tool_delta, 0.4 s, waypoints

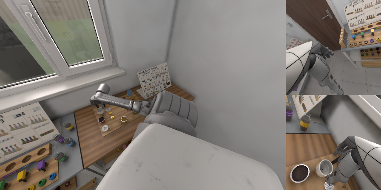R -385 649 522, 0 100 0, -96 0 28, 45, tips 12 9 134, 17 93 136, 7 47 80, -11 44 71. L -570 402 -388, 0 100 0, 91 0 -41, 104, tips 9 10 133, 25 -112 135, 6 -113 135, -11 -113 131. Base. Head -66 44. Camera 774, 0 70 72, 100 0 0

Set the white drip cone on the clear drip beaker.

R500500545500500500501t500500500i500500500m500499500r500500500 L500500500 B500500500
